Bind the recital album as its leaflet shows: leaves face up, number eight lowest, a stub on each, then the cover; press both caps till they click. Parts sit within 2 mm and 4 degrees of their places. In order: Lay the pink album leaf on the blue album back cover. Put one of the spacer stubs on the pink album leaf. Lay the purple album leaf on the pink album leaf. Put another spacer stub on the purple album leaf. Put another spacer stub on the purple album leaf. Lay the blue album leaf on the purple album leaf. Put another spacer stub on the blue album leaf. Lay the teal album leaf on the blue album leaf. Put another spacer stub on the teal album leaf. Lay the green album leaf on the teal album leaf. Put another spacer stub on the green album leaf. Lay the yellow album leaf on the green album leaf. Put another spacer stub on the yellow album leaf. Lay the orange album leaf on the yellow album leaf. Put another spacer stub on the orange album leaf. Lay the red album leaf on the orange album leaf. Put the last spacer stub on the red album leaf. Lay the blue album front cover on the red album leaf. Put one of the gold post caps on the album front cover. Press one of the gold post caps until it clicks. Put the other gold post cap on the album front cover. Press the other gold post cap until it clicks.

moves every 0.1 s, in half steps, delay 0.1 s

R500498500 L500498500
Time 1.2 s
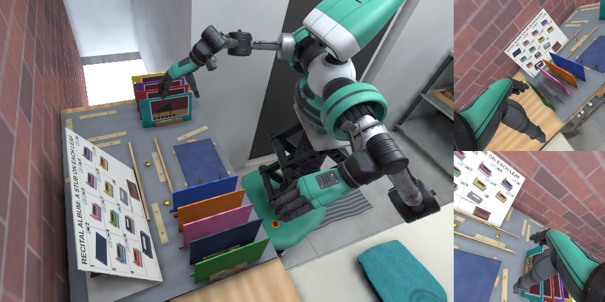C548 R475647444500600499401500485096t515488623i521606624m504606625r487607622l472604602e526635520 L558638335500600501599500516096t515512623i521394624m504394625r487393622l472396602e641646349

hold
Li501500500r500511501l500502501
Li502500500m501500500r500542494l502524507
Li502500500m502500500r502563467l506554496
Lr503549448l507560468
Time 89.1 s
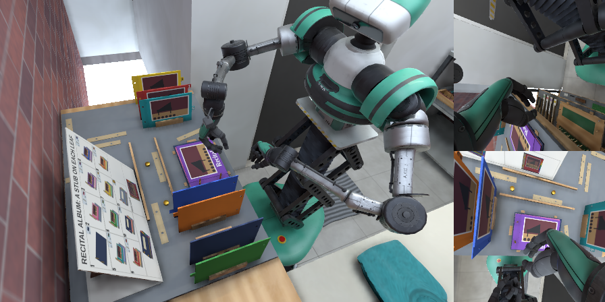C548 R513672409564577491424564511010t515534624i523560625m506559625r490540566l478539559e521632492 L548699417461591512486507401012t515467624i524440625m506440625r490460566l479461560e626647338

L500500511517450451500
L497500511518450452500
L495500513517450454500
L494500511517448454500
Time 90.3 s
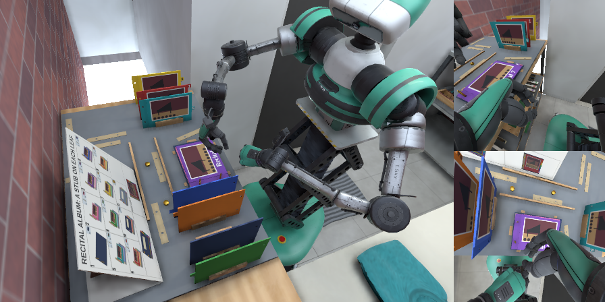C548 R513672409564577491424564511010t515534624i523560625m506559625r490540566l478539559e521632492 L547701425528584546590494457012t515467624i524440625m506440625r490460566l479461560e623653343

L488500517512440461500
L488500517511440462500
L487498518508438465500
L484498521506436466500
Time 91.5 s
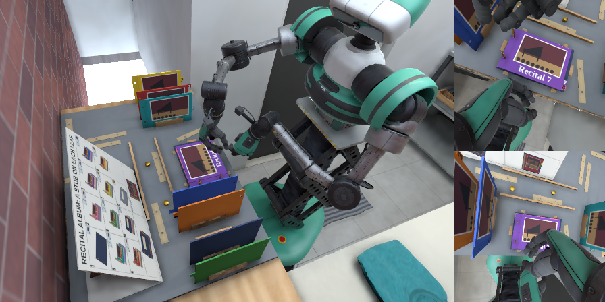C548 R513672409564577491424564511010t515534624i523560625m506559625r490540566l478539559e521632492 L527699442481571568536441572012t515467624i524440625m506440625r490460566l479461560e610671371

L444504531476450492500e430490592
L461518520480468497500
L479528507489482500500
L493530501
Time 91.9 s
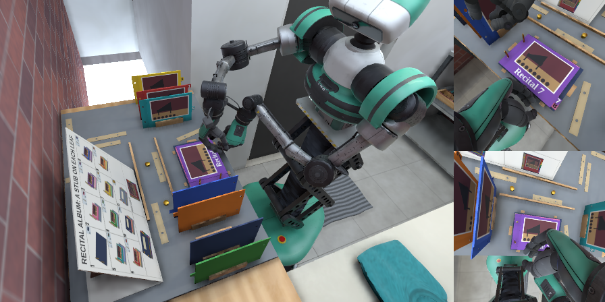C548 R513672409564576491424564511010t515534624i523560625m506559625r490540566l478539559e521632492 L516702447466581547508452587012t515467624i524440625m506440625r490460566l479461560e595670389

L500522500
hold
hold
hold
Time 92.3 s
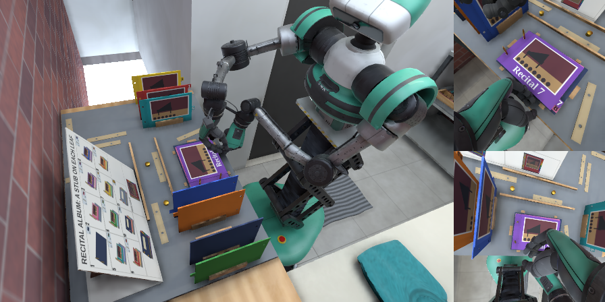C548 R513672408564577491424564511010t515534624i523560625m506559625r490540566l478539559e522632492 L515706447465581546506453588012t515467624i524440625m506440625r490460566l479461560e595670391

hold
L496498498
L490498498
L489496500
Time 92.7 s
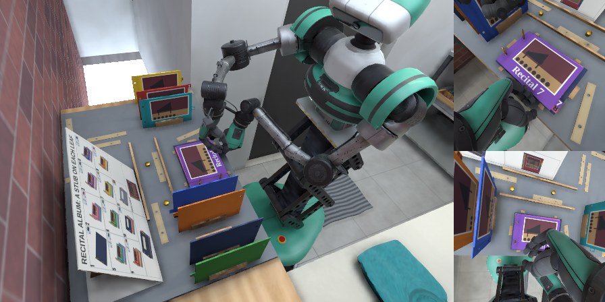C548 R513672409564577491424564511010t515534624i523560625m506559625r490540566l478539559e522632492 L515706447465581546507453588012t515467624i524440625m506440625r490460566l479461560e595670391

L492496500
hold
L499498499
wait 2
L508486503
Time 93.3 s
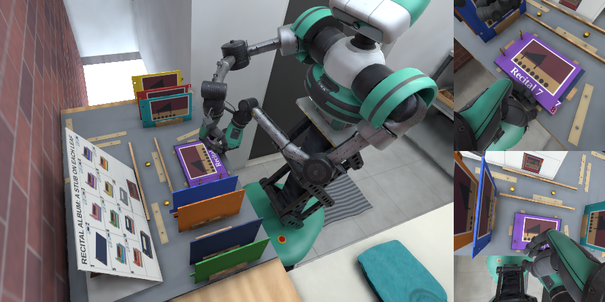C548 R513672409564577491424564511010t515534624i523560625m506559625r490540566l478539559e522632492 L513706447465581547507453588012t515467624i523440625m506440625r490460566l479461560e594670392

L517470506
L514446506
L507426504e480488500
L503430503e472480491
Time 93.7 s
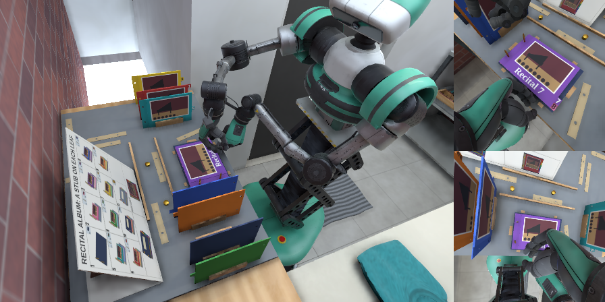C548 R513672409564576491424564511010t515534624i523560625m506559625r490540566l478539559e522632492 L515700447464581546507453588012t515467624i524440625m506440625r490460566l479461560e594670392

L501448501e473478487
L500470500e485486490
hold
hold
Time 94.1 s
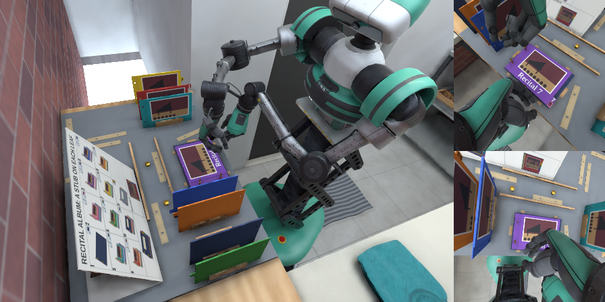C548 R513672409564577491424564511010t515534624i523560625m506559625r490540566l478539559e521632492 L516689448464581546507453588012t515467624i524440625m506440625r490460566l479461560e589665390

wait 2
Rt500499501i501502501
Rt499489502i500513503m499493493
Rt499473502i499529502m499483476
Rt500465500i496536499m499486462
